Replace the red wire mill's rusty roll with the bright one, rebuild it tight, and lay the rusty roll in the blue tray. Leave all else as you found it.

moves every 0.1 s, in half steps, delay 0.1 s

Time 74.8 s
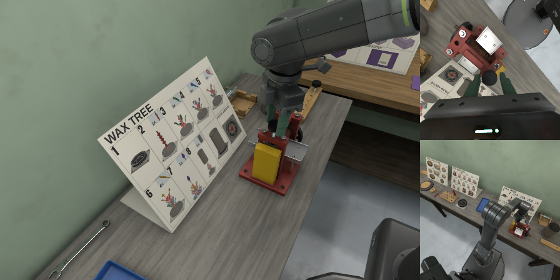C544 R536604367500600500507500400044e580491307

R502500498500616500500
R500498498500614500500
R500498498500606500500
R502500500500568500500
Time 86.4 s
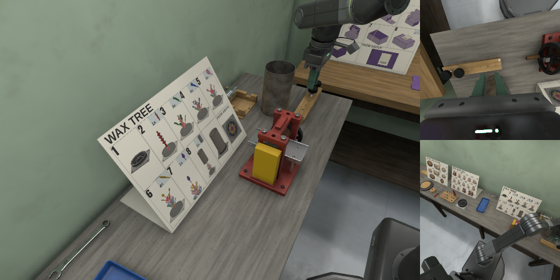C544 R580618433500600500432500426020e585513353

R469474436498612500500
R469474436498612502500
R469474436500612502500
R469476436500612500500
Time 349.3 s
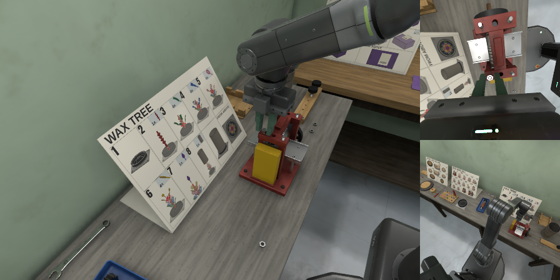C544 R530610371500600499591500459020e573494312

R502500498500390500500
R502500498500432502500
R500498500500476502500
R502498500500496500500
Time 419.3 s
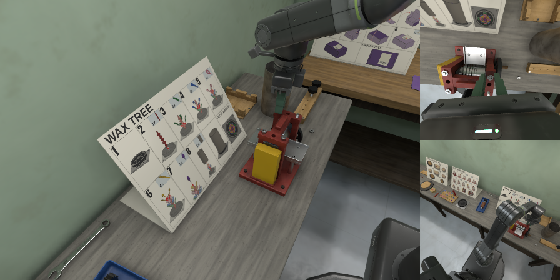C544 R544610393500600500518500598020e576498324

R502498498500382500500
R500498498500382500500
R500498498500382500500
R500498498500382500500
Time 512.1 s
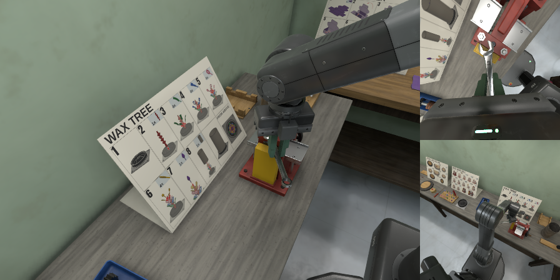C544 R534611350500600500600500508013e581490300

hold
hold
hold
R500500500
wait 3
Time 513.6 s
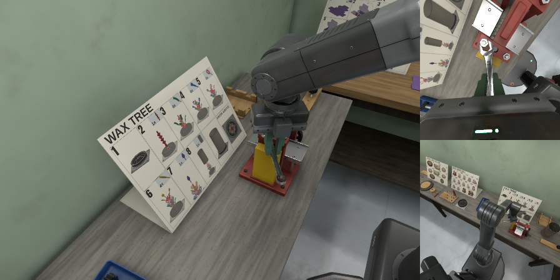C544 R532611353500600500600500505013e579491302

R498498508
hold
hold
R498500500502502500500
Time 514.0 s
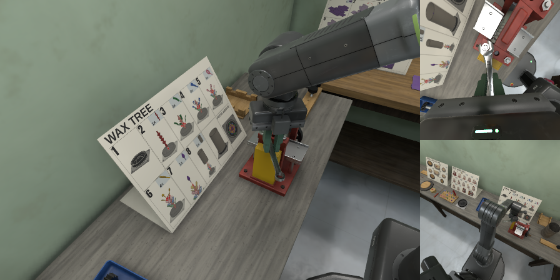C544 R532611354500600500600500506013e579491303

R490498501500516500500
R482498499500530502500
R478500501500536502500
R478500503502538502500
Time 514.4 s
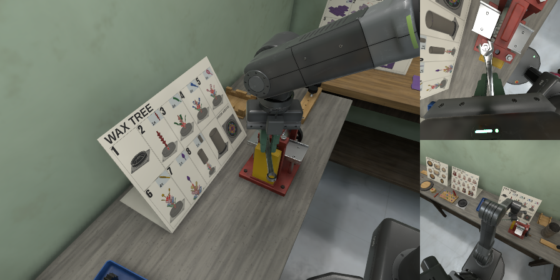C544 R529611354500600500599500487013e577491303

R476500505500540500500
R476500505500540502500
R478498507500538502500
R478498509500538502500
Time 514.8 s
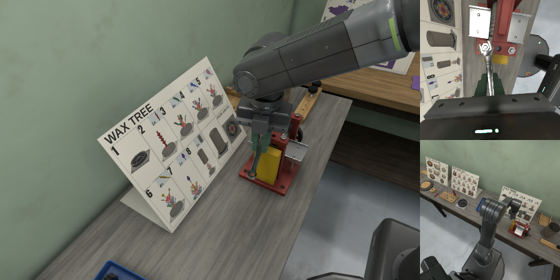C544 R524611355500600500591500460013e574493305

R479498511500540502500
R479498513500540502500
R479498515500540502500
R479500517502542502500
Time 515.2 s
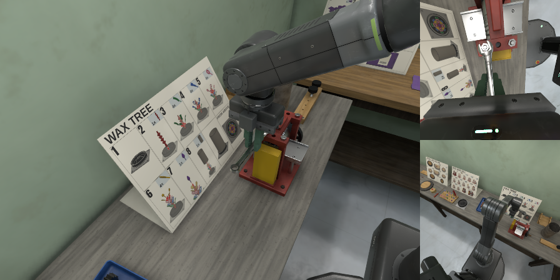C544 R520610358500600500576499436013e571494306

R481500519502542502500
R481500519502540502500
R483500521502540502500
R483498523500542502500
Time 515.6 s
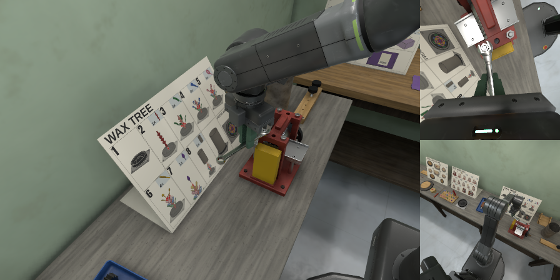C544 R518611360501600500558499419013e568495308

R485498525500544502500
R485500527502544502500
R487500527502542502500
R488498533504544504500
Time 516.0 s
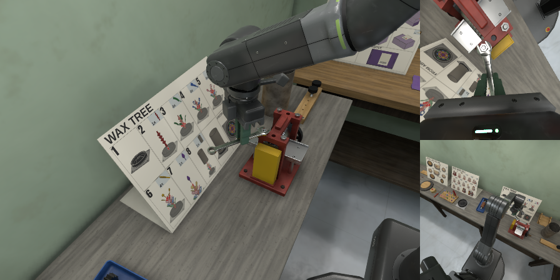C544 R515611365501600499529498404013e565497311

R492498532504544504500
R494500532504544502500
R496500532504544502500
R498498532504542502500
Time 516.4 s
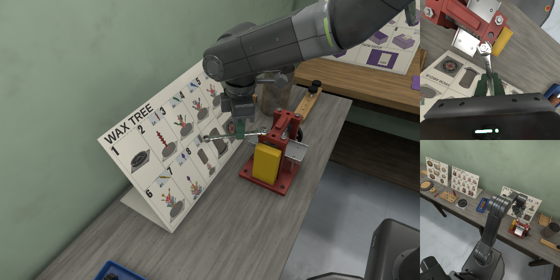C544 R514611369501600499504499400013e564498313

R499498524504528502500
hold
hold
R498500502504488502500
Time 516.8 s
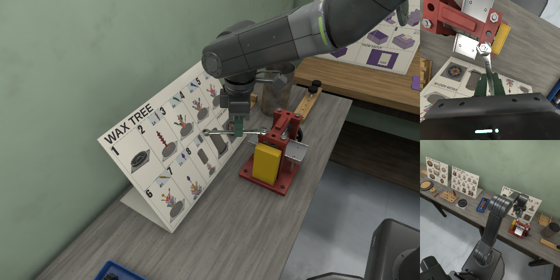C544 R514611371501600499491499400014e563499315

R496498492502474502500
R485498487502478502500
R475496487
R476486491
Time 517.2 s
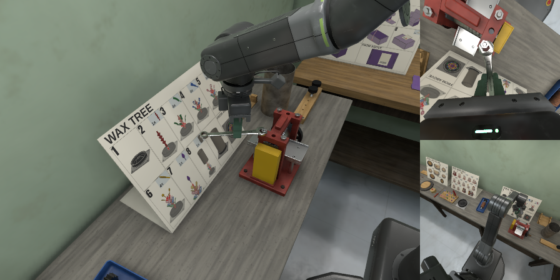C544 R511611369500600500503500400013e563499314

R484476497500500500500
R504470508500510500500
R525468521500524502500
R548472544500546502500
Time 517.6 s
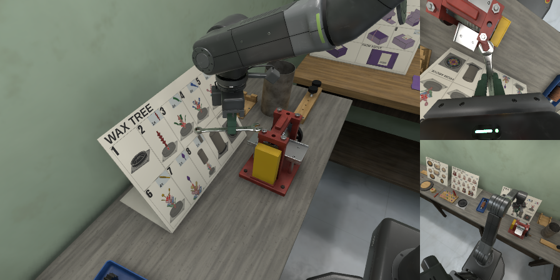C544 R511605371500600500495500400013e565498313

R565480563500562500500
R578488574500572498500
R582492576500576500500
R582496576500578500500
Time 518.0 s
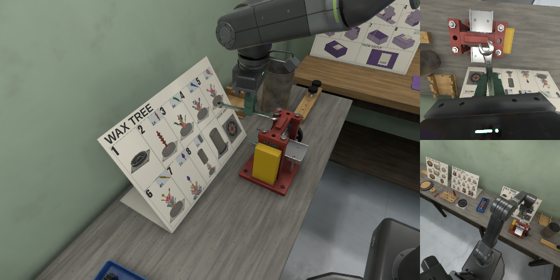C544 R526602386500600500447500415013e571497319

R580500574500576500500
R576508572502572498500
R572514566502566498500
R553520547500550500500
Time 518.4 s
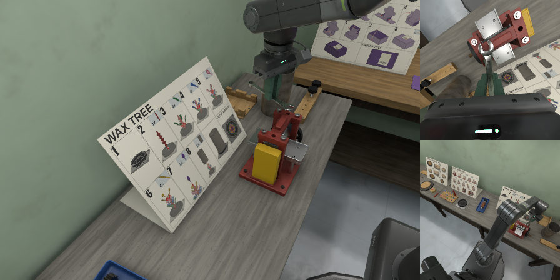C544 R542604401500600500411500455013e574500328

R534526528500532500500
R515528511502514500500
R504526502502504500500
R502514496
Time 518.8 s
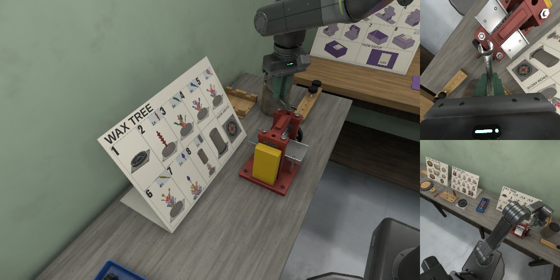C544 R546610406500600500405500469013e574502332

hold
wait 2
R500498498
hold
hold
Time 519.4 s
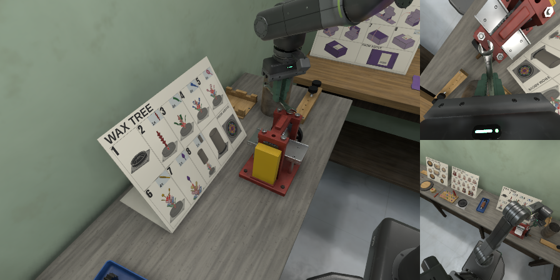C544 R547611406500600500405500468013e574502332

hold
hold
R502496496
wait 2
R500498496
hold
R502498496500502500500
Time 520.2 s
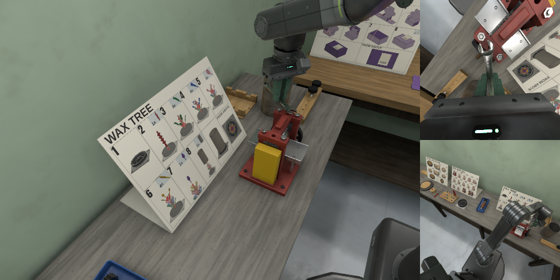C544 R546611405500600500405500468013e574502332

R508498494500506500500
R510498491500506500500
R509498489
R507498488
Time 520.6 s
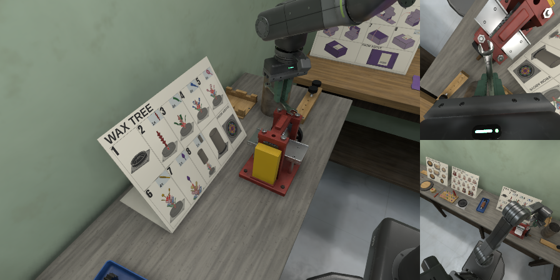C544 R548611405500600500404500471013e575502332

R507498486
R509498482
R505498486500498500500
R505500488
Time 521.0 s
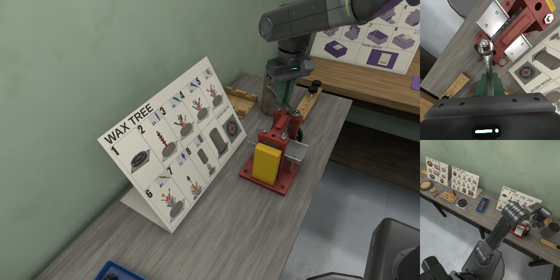C544 R549611402500600500404500471013e576500330

hold
hold
R502496496
hold
R502498498500504500500
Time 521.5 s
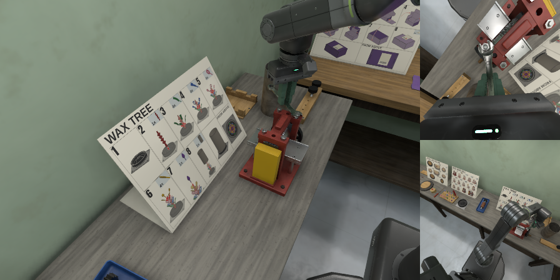C544 R550611402500600500405500470013e576500329

R512498499498520500500
R520498501500534500500
R522498501500538500500
R522498499500538500500
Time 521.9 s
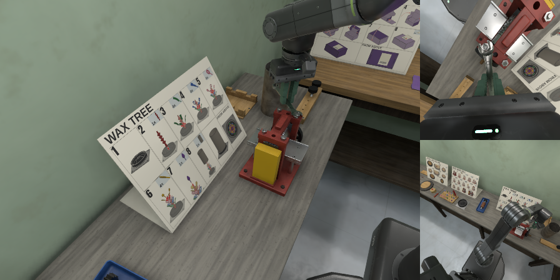C544 R552611402500600500401500487013e578500330

R524498497500540500500
R524498495500540500500
R526498495500540500500
R526498493500540498500
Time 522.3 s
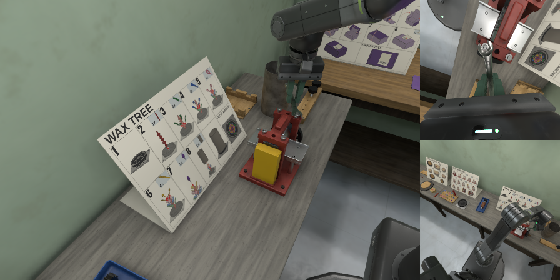C544 R557611403500600500401500514013e580499330

R526498491500540498500
R525496489500540498500
R525496487500542498500
R525498485500542500500
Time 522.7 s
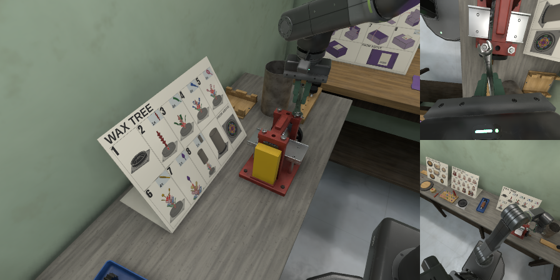C544 R561611402500600500409500542013e582498328

R523498483498540500500
R523498481498540498500
R523498479498542498500
R521498477498542498500
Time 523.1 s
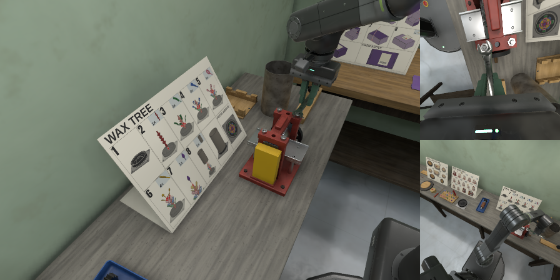C544 R565611399499600501425499566013e584496326

R521498475498542498500
R519498475498542498500
R519498473498542498500
R516498469498544498500
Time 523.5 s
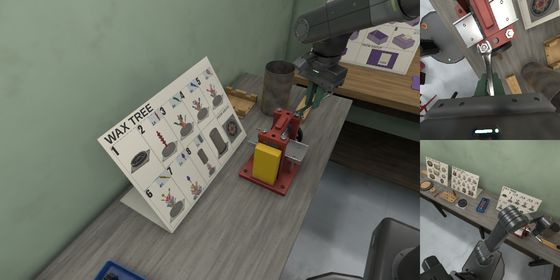C544 R569611396500600501447499584013e586495323

R514498469496544498500
R512498467496544498500
R512498465496544500500
R512498463496540500500
